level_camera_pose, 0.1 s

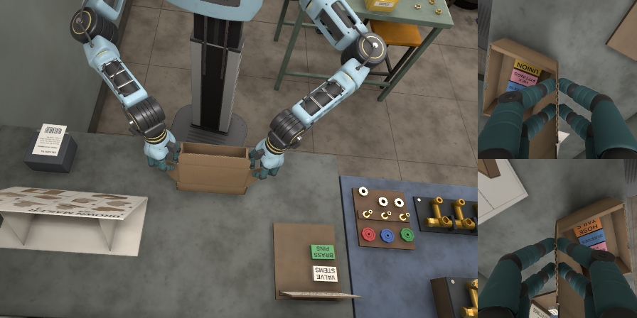R -108 877 421, 15 98 -9, 46 1 89, 0, tips 18 -8 130, 19 5 130, -19 6 131, -19 -7 131. L 164 876 412, -15 99 -8, 40 -1 -92, 0, tips 19 6 131, 19 -7 131, -19 -7 131, -19 6 130. Base. Camera 1062, 10 89 45, 99 -12 0
R473719355515598491546501589000t500500500i500500500m500500500r500500500 L541719353485599492540499408000t500500500i500500500m500500500r500500500 B500500500

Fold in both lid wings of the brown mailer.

R476719359511598483580502560000t500513493i500479487m500476486r500524487 L539719357488598483575498434000t500485492i500523487m500522487r500479488
